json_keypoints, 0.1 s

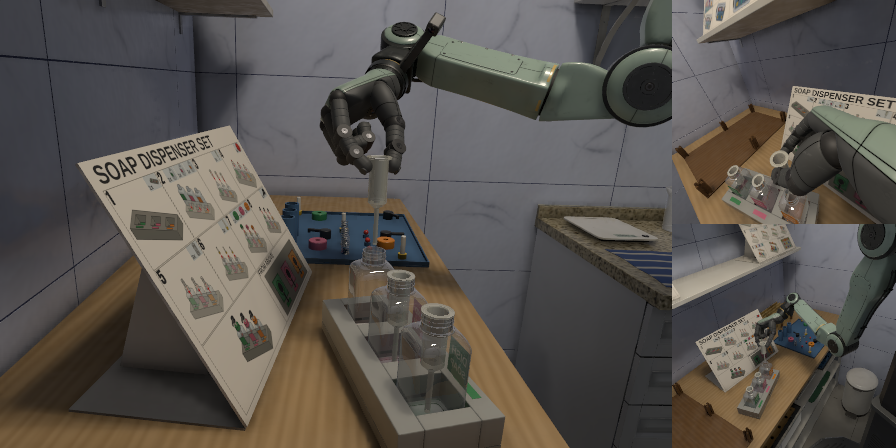R 474 195 250, -50 52 -69, 71 70 0, 8, tips 20 38 148, 21 76 150, 8 53 78, -13 51 69. Base. Camera 295 766 341, 36 -89 -28, -92 -39 4
{"arm": {"points": [534.6, 133.0, 332.8, 464.4, 185.4, 249.6, 484.3, 204.9, 249.8], "thumb": [19.5, 37.7, 148.0], "index": [21.0, 75.9, 149.6], "middle": [8.3, 53.3, 78.3], "ring": [-13.2, 51.1, 69.1]}, "base": [0.0, 0.0, 0.000]}

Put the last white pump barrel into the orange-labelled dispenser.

{"arm": {"points": [533.4, 131.7, 304.5, 466.7, 187.3, 221.0, 481.0, 201.3, 221.3], "thumb": [20.3, 43.2, 146.6], "index": [21.7, 70.8, 148.6], "middle": [8.3, 53.4, 78.5], "ring": [-13.2, 51.1, 69.5]}, "base": [0.1, 0.0, 0.000]}
